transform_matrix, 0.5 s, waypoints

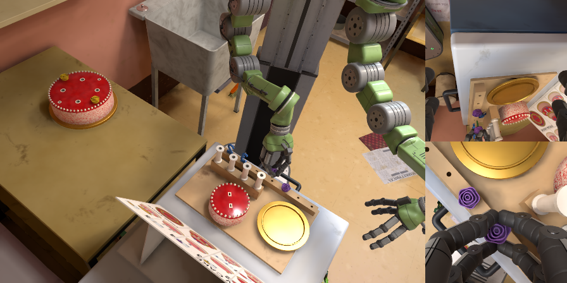R 464 33 96, 30 16 -94, 46 -89 0, 0, tips 19 -3 146, 18 9 147, -18 8 146, -18 -6 147. L 577 346 114, 10 -58 -81, 95 -19 25, 126, tips 19 74 146, 18 -74 146, -18 -74 146, -18 74 146. Base. Camera 1152 -86 990, -63 -9 -77, -26 96 10
right matrix: 0.832 0.465 0.303 0.464 0.437 -0.885 0.159 0.033 0.342 0.000 -0.940 0.096; gripper: 0.000; thumb: 0.019 -0.003 0.146; index: 0.018 0.009 0.147; middle: -0.018 0.008 0.146; ring: -0.018 -0.006 0.147
left matrix: 0.295 0.951 0.097 0.577 0.795 -0.188 -0.577 0.346 -0.530 0.247 -0.811 0.114; gripper: 0.126; thumb: 0.019 0.074 0.146; index: 0.018 -0.074 0.146; middle: -0.018 -0.074 0.146; ring: -0.018 0.074 0.146
base: 0.000 0.000 0.000

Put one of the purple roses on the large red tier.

right matrix: 0.862 0.327 0.389 0.487 0.299 -0.945 0.131 -0.041 0.410 0.004 -0.912 0.191; thumb: 0.019 0.006 0.141; index: 0.018 -0.008 0.139; middle: -0.018 -0.008 0.139; ring: -0.018 0.011 0.138
left thumb: 0.019 0.075 0.146
